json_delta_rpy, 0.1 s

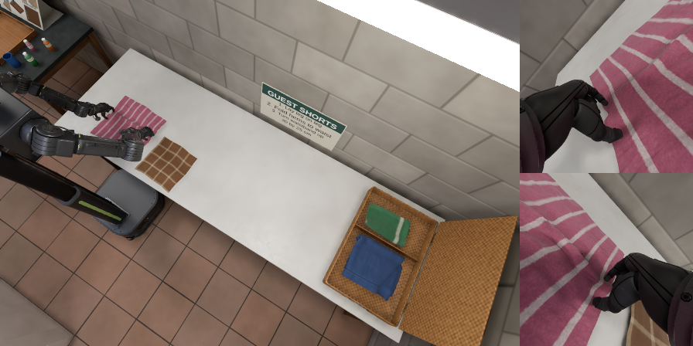R 413 -144 13, 0 0 -100, 100 7 0, 21, tips 12 16 104, 12 63 105, 6 36 63, -8 33 55, -18 33 50. L 392 156 13, 0 0 -100, -100 -7 0, 32, tips 13 -9 105, 13 -70 106, 5 -36 62, -9 -34 55, -18 -33 50. Base. Camera 102 -1121 1583, 30 17 -94, 56 -83 3

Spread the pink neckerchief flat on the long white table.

{"right": {"grip": 0.30}, "left": {"grip": 0.33, "index": {"index_x": -0.5, "index_y": 2.0, "index_z": -0.4}}}
